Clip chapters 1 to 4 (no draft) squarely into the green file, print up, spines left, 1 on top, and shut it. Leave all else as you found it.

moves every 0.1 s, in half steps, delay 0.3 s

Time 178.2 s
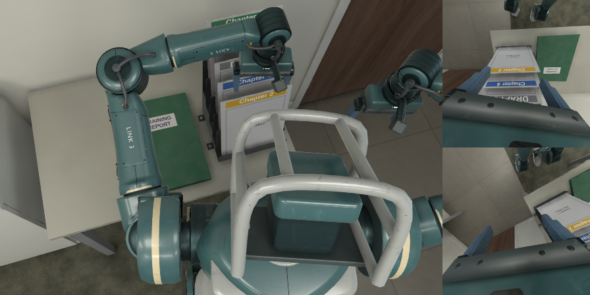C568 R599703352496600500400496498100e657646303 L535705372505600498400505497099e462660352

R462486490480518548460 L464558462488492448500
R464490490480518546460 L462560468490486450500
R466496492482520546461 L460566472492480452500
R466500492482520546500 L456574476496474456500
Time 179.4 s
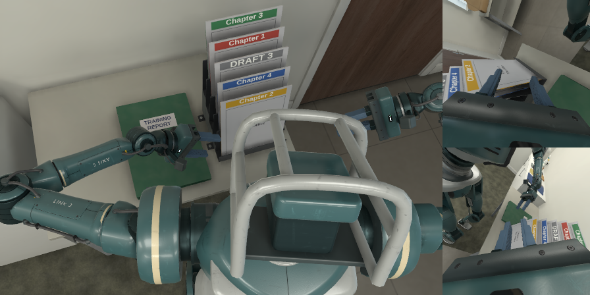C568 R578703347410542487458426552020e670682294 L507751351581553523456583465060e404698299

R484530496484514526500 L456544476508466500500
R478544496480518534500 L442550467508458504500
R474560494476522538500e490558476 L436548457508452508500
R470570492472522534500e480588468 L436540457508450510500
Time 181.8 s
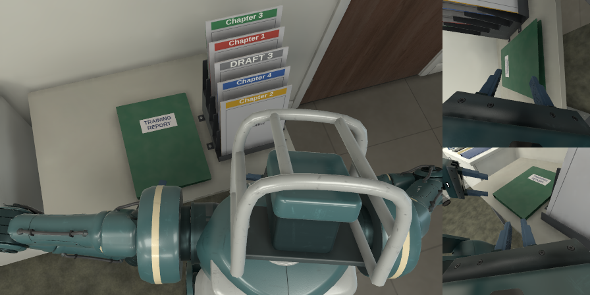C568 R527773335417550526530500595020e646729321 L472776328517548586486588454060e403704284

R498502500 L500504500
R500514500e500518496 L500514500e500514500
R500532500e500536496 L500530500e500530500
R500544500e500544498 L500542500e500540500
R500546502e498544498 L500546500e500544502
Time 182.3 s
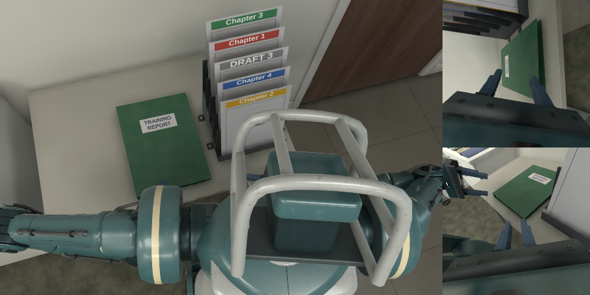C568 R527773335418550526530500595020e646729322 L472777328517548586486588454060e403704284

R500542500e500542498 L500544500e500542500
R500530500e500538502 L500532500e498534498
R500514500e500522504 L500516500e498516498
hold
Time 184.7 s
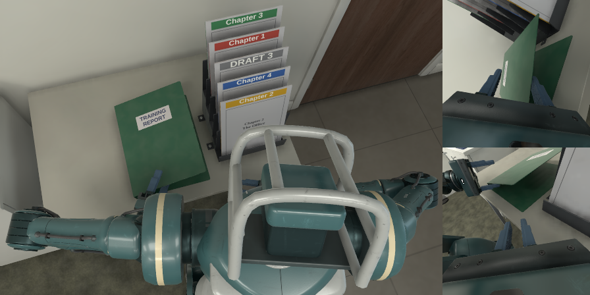C568 R527787335417550526530500595020e646743321 L470783340526506596531594486060e405723287

L480482492518496476500
L490492496510496488500
hold
hold
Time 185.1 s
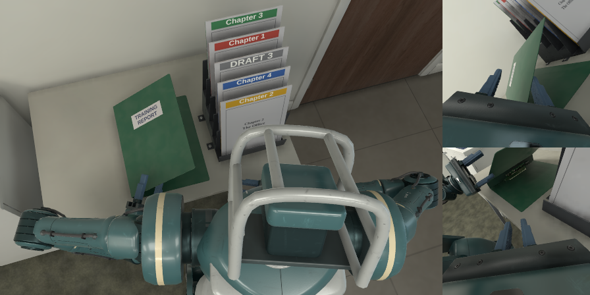C568 R527787335418550526530500595020e646743321 L464776337519479596558581507060e407728288

L496498500504498492460
L492496498508496482460
L486494494514496470460
L480492492520494458460e516534490
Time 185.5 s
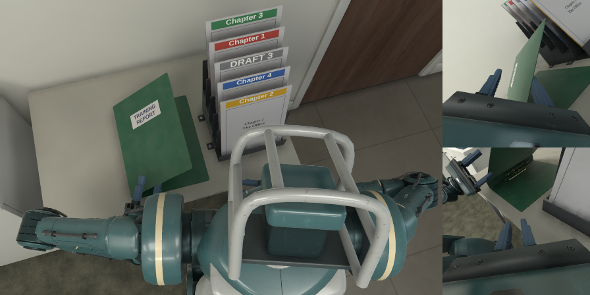C568 R527787335417550526530500595020e646743321 L463776337516475595561578510060e408730288

L472488490520494452460e512530474
L462486486518496450500e508520466
L454486480516498448500e504510462
L448488472516500446500e502504458
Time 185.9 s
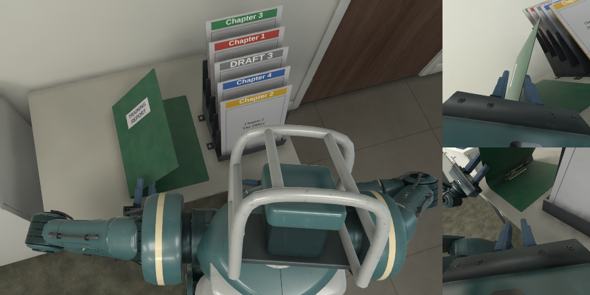C568 R527787335417550526530500595020e646743321 L459774335504461592579558521026e411735288

L446492464514500446500e502502444
L448500454514500446500e509504426
L448508446514498446500e515504416
L451514442514500446500e519502416
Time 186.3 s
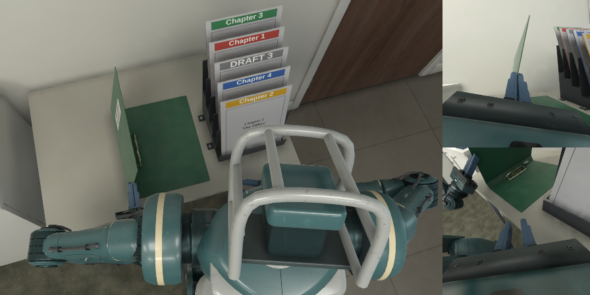C568 R527787335417550526530500595020e646743321 L449771330485451586594519528001e412738279

L451520440514500446500e523500420
L453526440514500446500e525498428
L455532442514500448500e525498440
L456536448514500448500e526498444
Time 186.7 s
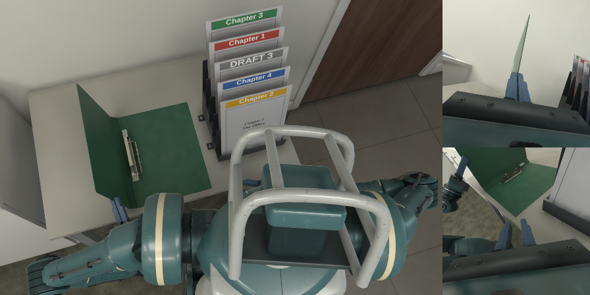C568 R527787335417550526530500595020e646743321 L437772318464452580593476528001e414738262

L460542458514498448500e530500444
L464546466514498446500e534502444
L466550474514500446500e536502450
L470552482516500448500e524502470
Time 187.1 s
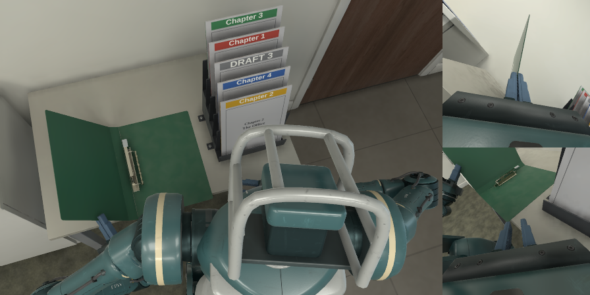C568 R527787335417550526530500595020e646743321 L426779306445461574575438522001e419737248

L474554490516500448500e512504490
L478556494514500448500
L486554496514500450500
L490550498512500452500
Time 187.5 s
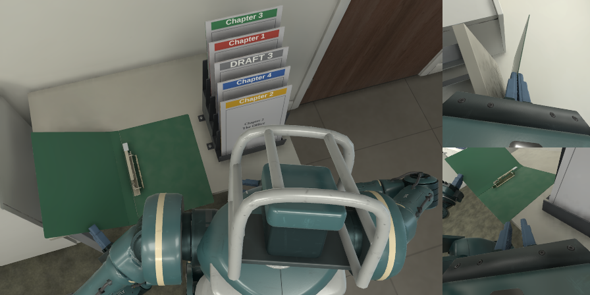C568 R527787335417550526530500595020e646743321 L419790301432477570543411513001e426738239

L494538500510500464500
L498524500506500476500
L500512500
L500502500502500496500
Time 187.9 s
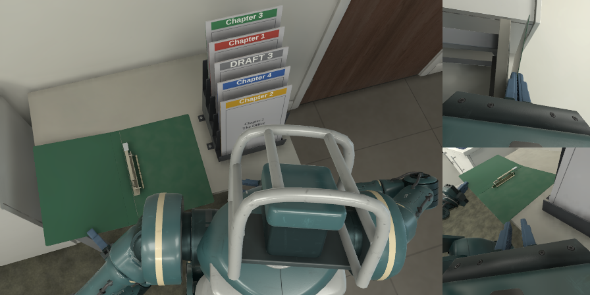C568 R527787335417550526530500595020e646743321 L416802300427496568508400502001e427739238

hold
L500498500500500500500
L500498500500500500539
L502500498
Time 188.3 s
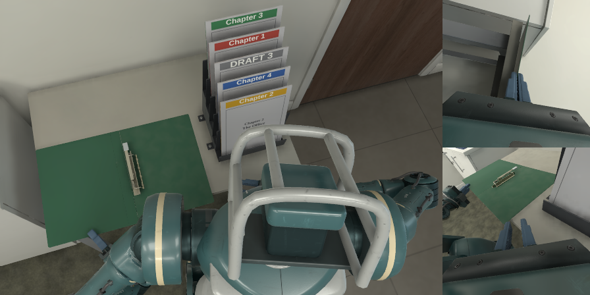C568 R527787335417550526530500595020e646743321 L416804300427500568500400500001e427739239

L506500494
L518500484
L530498472
L534484468496500496500
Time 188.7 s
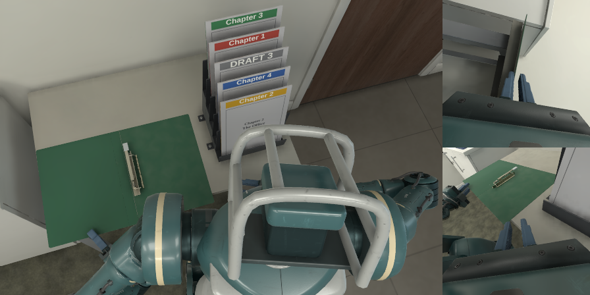C568 R527787335417550526530500595020e646743321 L416804300427500568500400500015e427739238

L530468478492502492500
L518450518488502488500
L505438564484504484500
L501440600484508484500e429450563
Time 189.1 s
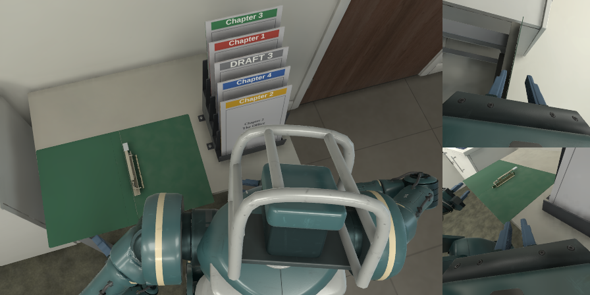C568 R527787335417550526530500595020e646743321 L422802294427503568498400502040e429737236

L501448620484512486500e427460593
L503460630484518488500e439464595
L505468636484522488500e453464588
R500500500 L509480636484526488500e463464582
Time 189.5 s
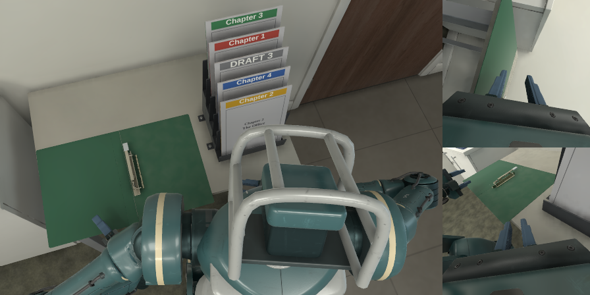C568 R527787335417550526530500595020e646743321 L424789310432520570486402514040e417726242

L513488638484534488500
L515494634484540490500
L517498628484546492500
L519502618484552494500
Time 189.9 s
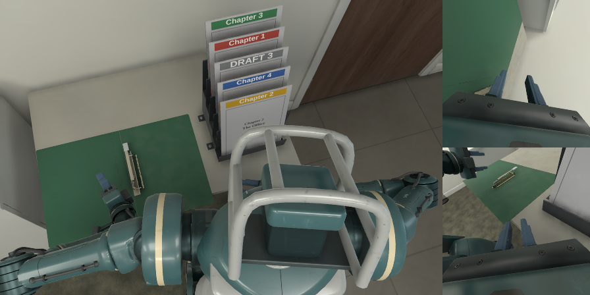C568 R527787335417550526530500595020e646743321 L426783341449535578482406529040e406718262

R498500500 L521506602486554496500
R486502502498504496500 L521508582488554496500
R468504508494510494500 L519510566488556498500
R432510517486522488500 L516512546490556500500
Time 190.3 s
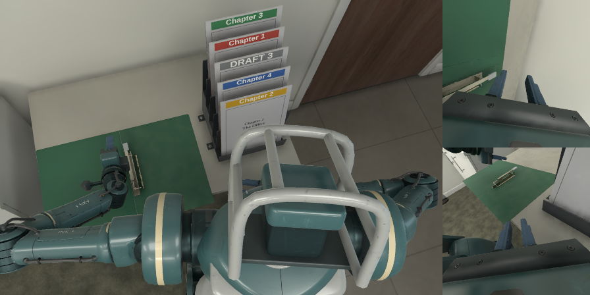C568 R527787335417550526530500595020e646743321 L430782368481546587491411546040e402710276

R400516523478532480500 L514514530492558500500
R380516525474536476500 L510514514494558500500
R376516527476538474500 L506508502494556502500
R374518527478536476500e314530510 L504504490494558502500
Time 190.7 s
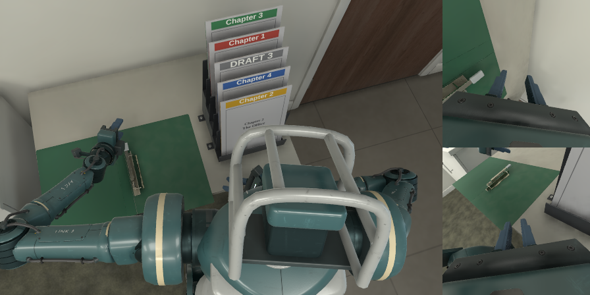C568 R516788338425558532542505591020e636749326 L435784381519553583512415552040e402711278

R382526529480530480500e334512493 L498502480496558500500
R396540535486520488500 L492506466498556500500
R412550537494510496500 L484514458498558500500
R446544526 L478522452498556500500
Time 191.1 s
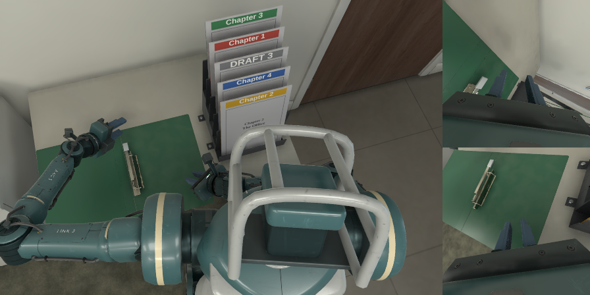C568 R488793344447576537566511574020e596760333 L436785382551556565535417544040e403715280

R476534512 L476524448498554500500
R492522506 L482520456498542500500
R498512502 L488514470498528500500
R502510500 L494506486500514500500
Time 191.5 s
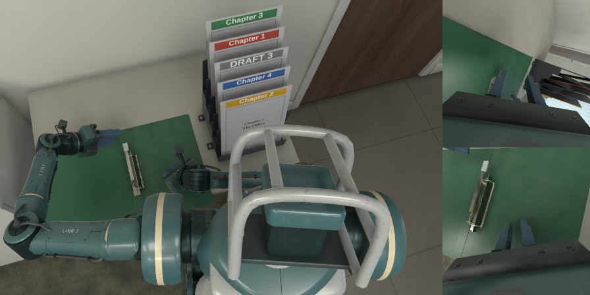C568 R472802350453580536572511568020e574758331 L431789372573557538551418526040e405724284

L498502496
hold
hold
L512514508
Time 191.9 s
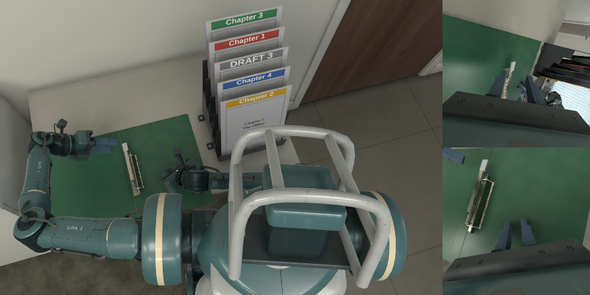C568 R472803351452579537572511569020e573759330 L429791367578557524555418516040e408729288

L524528514498498500500
L534534520
L540530520
L536516514
L526494510
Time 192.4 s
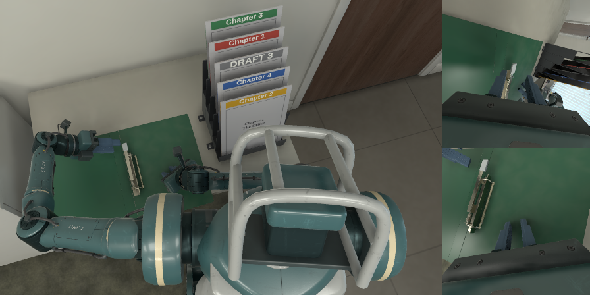C568 R472803351452579537572511569020e573759330 L432794368578557524555418517040e409731290

L518476504
L512462498
L514450490
L514440482
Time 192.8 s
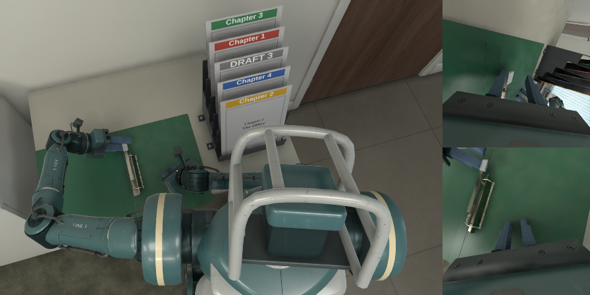C568 R472803351452579537572511569020e573759330 L439797372578558524555418518040e411735291

L516440474
L516442466
L516450456
L518458450
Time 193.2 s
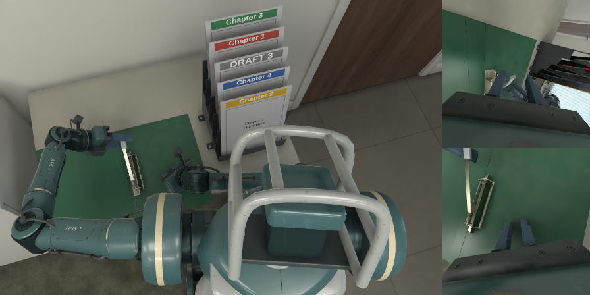C568 R472803351452579537572511569020e573759330 L442787369578558524555419518041e406726287

L518466446
L516474446e502382514
L512484456e506422506
L506490470500498498500
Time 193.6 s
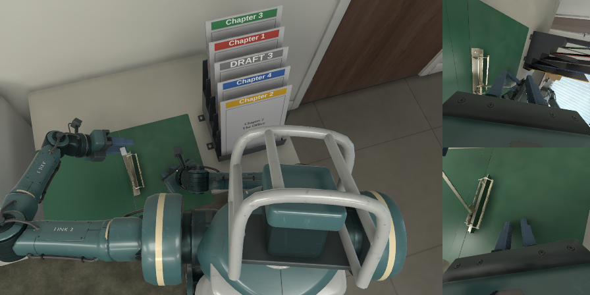C568 R472803351452579537572511569020e573759330 L445776360578558524555418518040e401706282

L502496484
hold
hold
R502502500 L512494510508504500480
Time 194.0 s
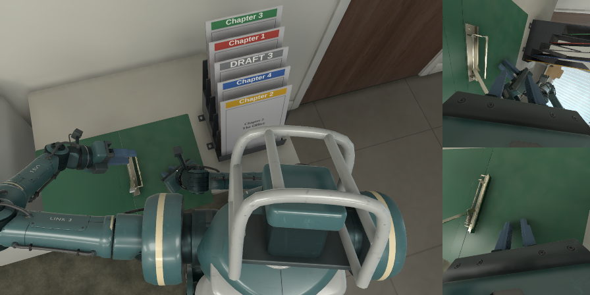C568 R472803351452579537572511569020e573759330 L449772350578557525554418518040e402687283

R506492498 L528486518518506500500
R522466488 L546472530534510498500
R542442478502498502500 L564460541548514496500
R572442471508490506500 L572456547554516496500
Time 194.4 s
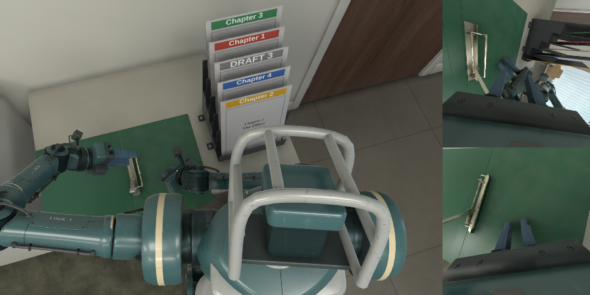C568 R472803351452580537572511569020e573759330 L450771350579557525554418515038e402687283

R600456469512480512500e622506511 L572456547554516496500
R618472469518472516500e660498501 L574456547554516496500
R624484471524466520500e678482488 L574456545554516496500
R630488471526462524500e690460472 L574454545554516496500
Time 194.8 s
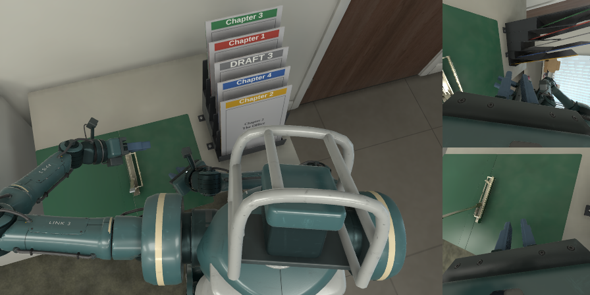C568 R481793346449578537569511571020e583759333 L462763358582545534553417482020e401693282

R626488469524462524500e682442456 L574454545554516496500
R608488473520468520500 L572456545554514496500
R584492477516476514500 L572456543554514496500
R548496486508486508500 L572456541554516496500
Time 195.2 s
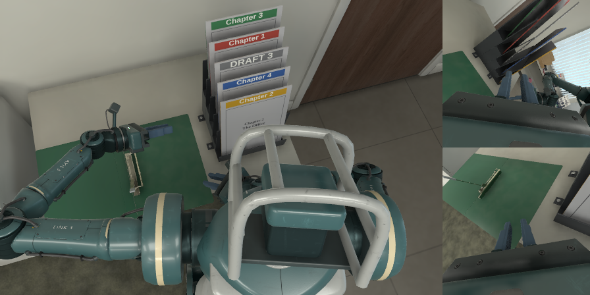C568 R508789340430563534548506587020e621755331 L479753368588527539546431444020e402710283

R516500496502494504500 L568458539550516496500
L550468528538512498500
R502502500 L532480518524506498500
L516492508512502498500
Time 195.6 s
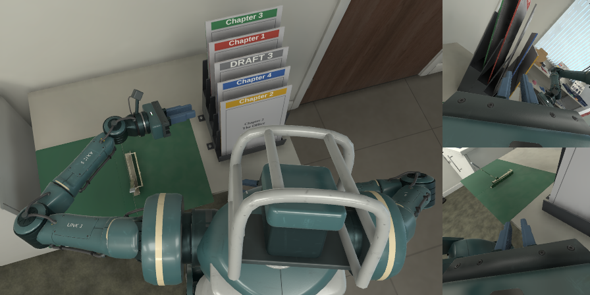C568 R527787335418551527531500595020e645744321 L495743378593509536536461415020e409731292

R500500500
L500500500
hold
hold
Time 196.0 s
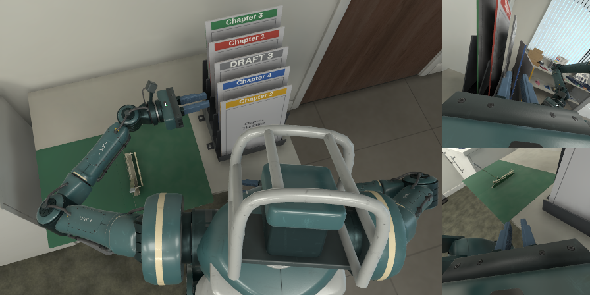C568 R527787335418550526531500595020e646743321 L503738382595500531530480407020e415739299

L504496500
L512492500
L524488502500502500500
L536486506
L540490510500502498500
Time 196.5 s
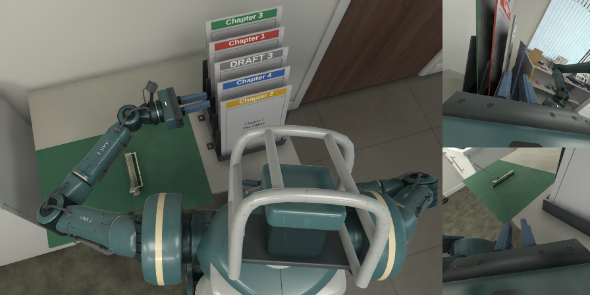C568 R527787335418550526531500595020e646743321 L504737383595500531530480407020e415739300

L540494510
L530498508
L520500506
hold
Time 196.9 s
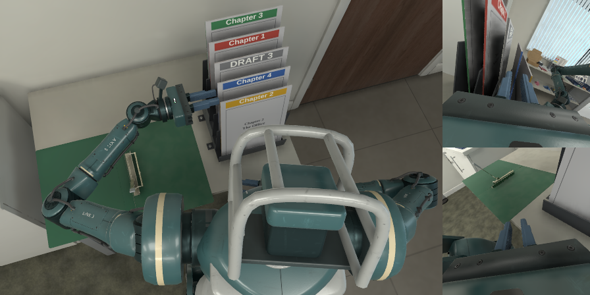C568 R527787335418550526531500595020e646743321 L511735384596500530529480406020e417740304

hold
hold
L500500500
L500500500500500500480
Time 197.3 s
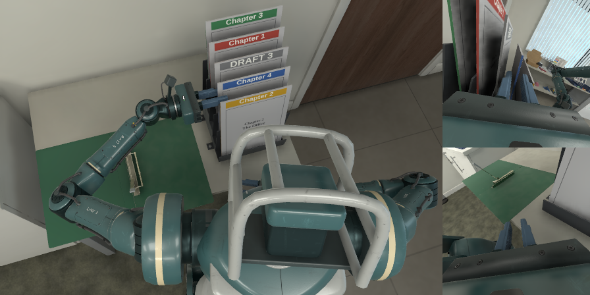C568 R527787335418550526531500595020e646743321 L516734385596499529529479406020e420741308

hold
hold
hold
hold
hold
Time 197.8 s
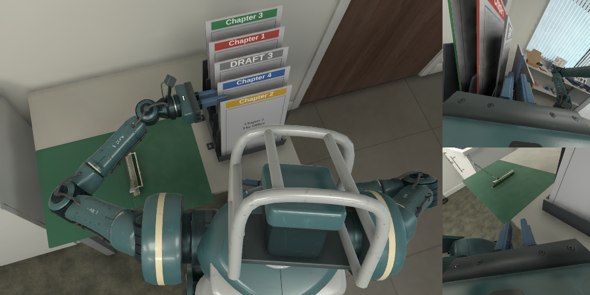C568 R527787335418550526531500595020e646743321 L516734385596499529529479406008e420741308

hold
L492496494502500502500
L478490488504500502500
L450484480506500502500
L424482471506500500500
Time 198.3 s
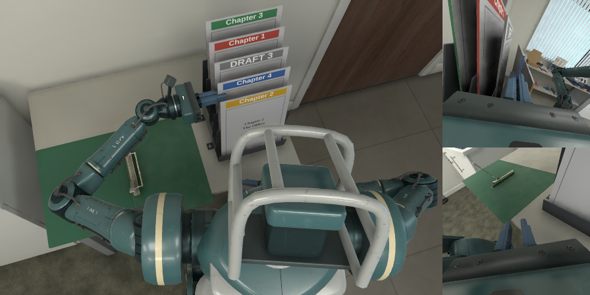C568 R527787335418550526531500595020e646743321 L515734385595499530529480406003e419741308

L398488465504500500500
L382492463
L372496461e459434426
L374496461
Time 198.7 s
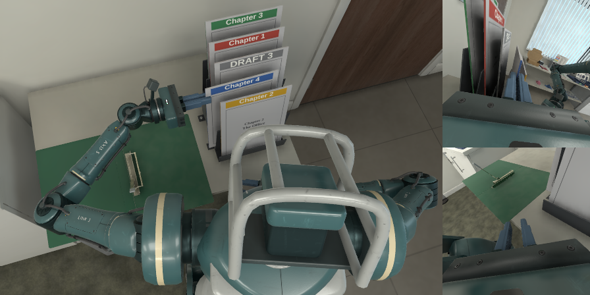C568 R527787335418550526531500595020e646743321 L502731380595500530530484406004e414737300

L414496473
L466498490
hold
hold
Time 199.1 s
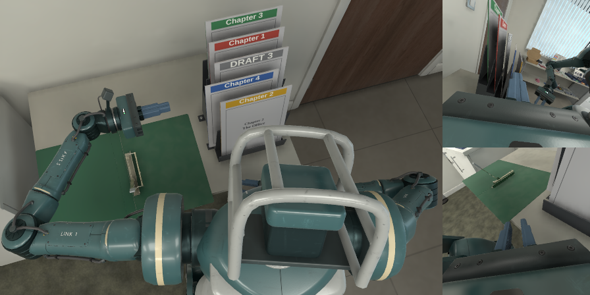C568 R527787335418550526531500595020e646743321 L475730372595500531530484406000e405723284

L518506506498500500520
L542510516498500498500
L574516527496500496500
L598522535494498498500
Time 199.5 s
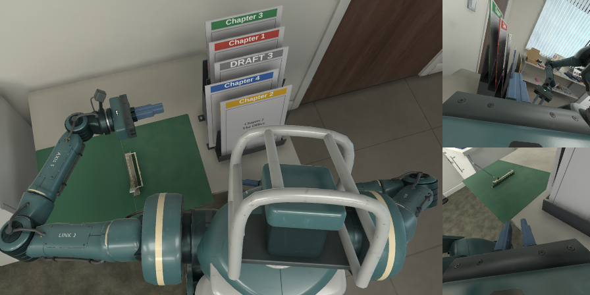C568 R527787335418550526531500595020e646743321 L474730371595500530530484406000e404721282

L594516533496498498500
L578508525
L564504521498500500500
L556500518
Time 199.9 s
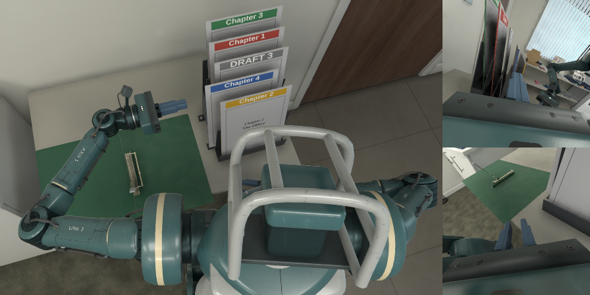C568 R527787335418550526531500595020e646743321 L492734377595499530529481406003e409732290

L542500514
L528500508
L514500504
hold
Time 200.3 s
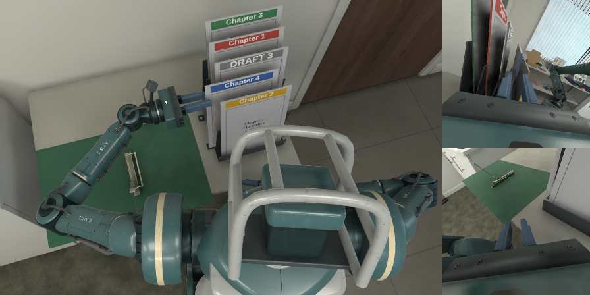C568 R527787335418550526531500595020e646743321 L505734382595498530529479407020e415739299

hold
hold
L500500500500500500480
hold
hold
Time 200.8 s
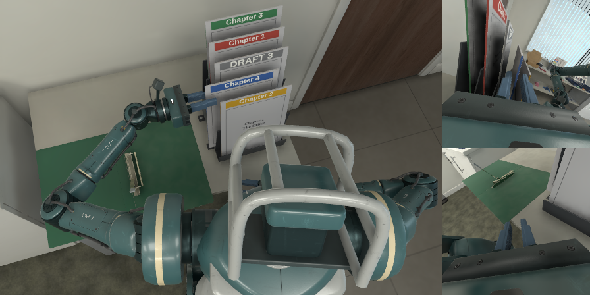C568 R527787335418550526531500595020e646743321 L508734383595499530529480407020e416740302

hold
hold
hold
hold
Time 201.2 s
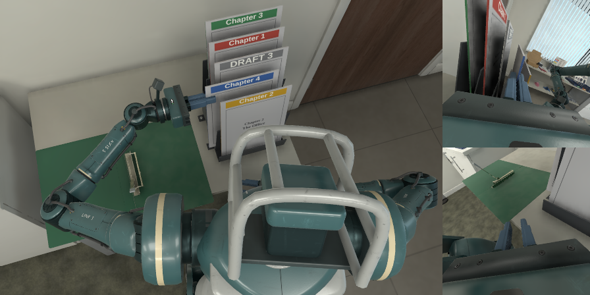C568 R527787335418550526531500595020e646743321 L508734383595499530529480407003e416740302

hold
L490496494502500500500
L476490488504500502500
L446484478506500502500
L416482469508500500500
L390486463e461446432
L378490463e461430432
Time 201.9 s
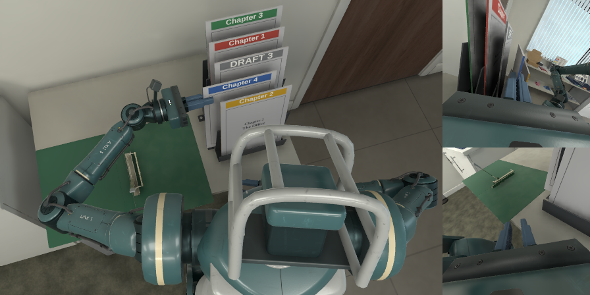C568 R527787335418550526531500595020e646743321 L506734381595499530530481406003e415738300

L384492465e471434442
L400494467e478434458
L406496473498500498500e482430472
L410502479490500496500e488444480
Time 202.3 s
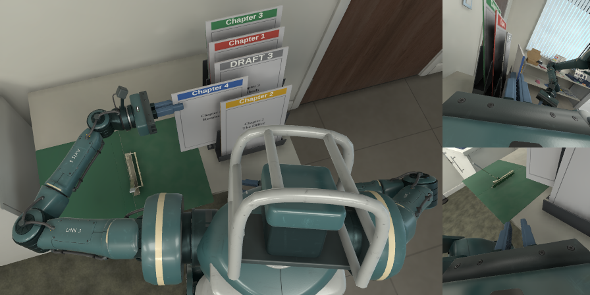C568 R527787335418550526531500595020e646743321 L483731374595499531530484406003e406726286

L424514487480500494500e496478490
L450528504468498490500e502512502
L478538518458498488500e508540512
L492550524450498488500e510546520
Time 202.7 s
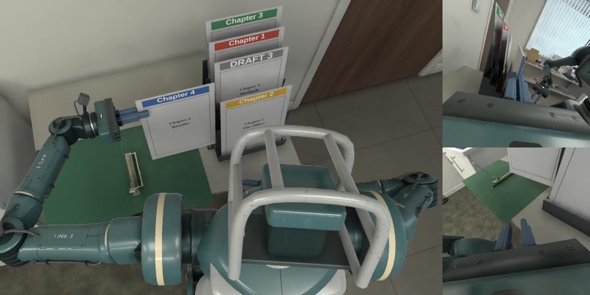C568 R527787335418550526531500595020e646743321 L462731368595500530530481406003e402712279

L496562524446498488500
L494570522444496490500
L494574520444494492500
L496580516444494494500
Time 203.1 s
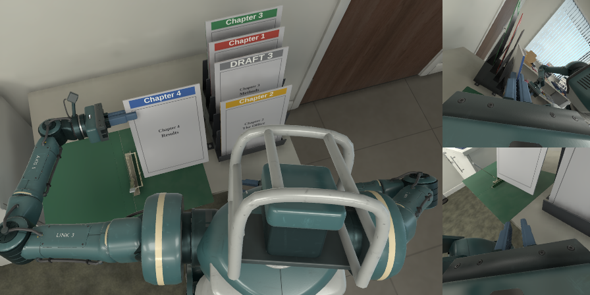C568 R527787335418550526531500595020e646743321 L455739370595502530527451417003e403718281

L498586514444494496500
L498588512444492498500
L498588508444490498500
L496590504444488500500
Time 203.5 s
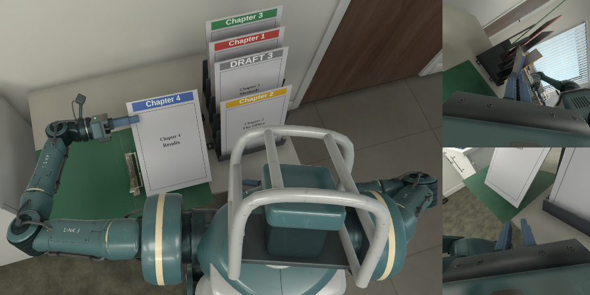C568 R527787335418550526531500595020e646743321 L454756375595509531525419447003e406727287

L494588502448488502500
L494574500460490502500
L498560500474494502500
L500538500488498500500
